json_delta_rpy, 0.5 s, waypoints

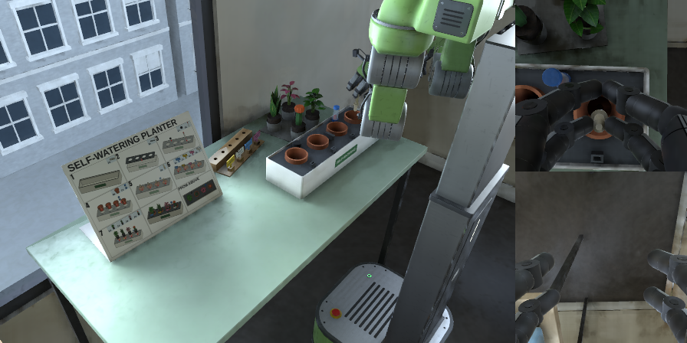R 249 -569 1000, -1 -1 -100, 100 0 -1, 77, tips 18 -46 147, 18 47 147, -18 47 147, -18 -47 147. L 410 -242 1005, 42 0 -91, 0 -100 0, 0, tips 18 7 146, 18 -6 146, -18 -14 147, -18 11 147. Base. Camera -309 1069 1744, 54 -58 -61, -73 -68 0

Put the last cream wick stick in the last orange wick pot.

{"right": {"position": {"x": -0.4, "y": -0.3, "z": -0.1}, "thumb": {"thumb_x": -0.2, "thumb_y": -0.2, "thumb_z": 0.0}, "index": {"index_x": 0.0, "index_y": -0.3, "index_z": 0.0}, "middle": {"middle_x": 0.0, "middle_y": 0.5, "middle_z": -0.1}, "ring": {"ring_x": 0.0, "ring_y": 0.3, "ring_z": 0.0}}, "left": {"position": {"x": -0.3, "y": 0.1, "z": -32.2}, "rotation": {"roll": 0.1, "pitch": 0.0, "yaw": 0.0}, "thumb": {"thumb_x": 0.0, "thumb_y": -1.8, "thumb_z": -0.8}, "index": {"index_x": 0.0, "index_y": 3.1, "index_z": -1.4}, "middle": {"middle_x": 0.0, "middle_y": 6.2, "middle_z": -2.0}, "ring": {"ring_x": 0.0, "ring_y": -6.1, "ring_z": -2.1}}, "base": {"forward": 0.1, "left": 0.0, "turn_left": 0.0}}
